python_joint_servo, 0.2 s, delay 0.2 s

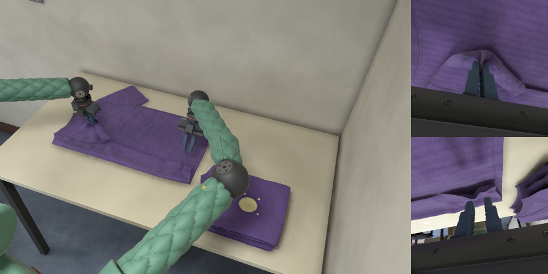R joints 104 26 -114 69 -51 106 -144, 859 -171 80, -57 -3 -82, 5 -100 0, 18. L joints 112 48 -116 98 97 -74 50, 845 305 69, 12 1 -99, 6 -100 0, 4. Torso joints 475. Base. Camera -82 -619 1192, 66 26 -71, 39 -92 3
right.servo_j([1.811, 0.447, -1.988, 1.200, -0.897, 1.857, -2.506])
right.gripper.move(0.018)
left.servo_j([1.953, 0.838, -2.030, 1.702, 1.700, -1.295, 0.864])
left.gripper.move(0.004)
torso.move(0.475)
base.move(0.000, 0.000, 0.000)

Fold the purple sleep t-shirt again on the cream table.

right.servo_j([1.812, 0.448, -1.988, 1.202, -0.896, 1.857, -2.505])
left.servo_j([1.899, 0.714, -2.010, 1.442, 1.951, -1.529, 0.694])
left.gripper.move(0.000)
